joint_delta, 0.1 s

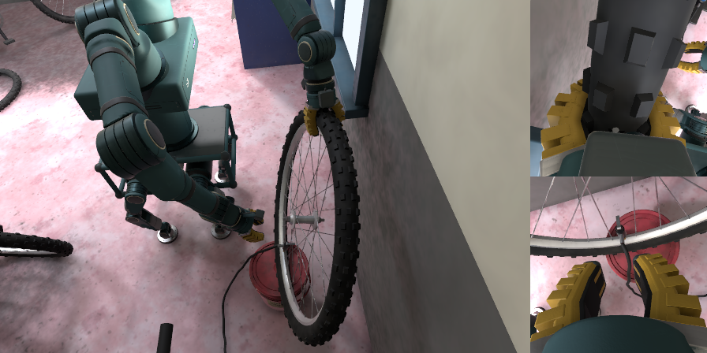R joints 73 73 10 102 -45 -23 -29, 343 -435 476, 51 10 -85, -2 -99 -13, 30. L joints -30 81 17 60 -26 35 -30, 550 -327 769, 7 -42 -91, -99 -15 -1, 35. Torso joints 20. Camera 432 -958 1388, -5 62 -78, 99 -4 -9

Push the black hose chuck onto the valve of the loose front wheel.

R558439547572441481523498 L499498499504498497499491
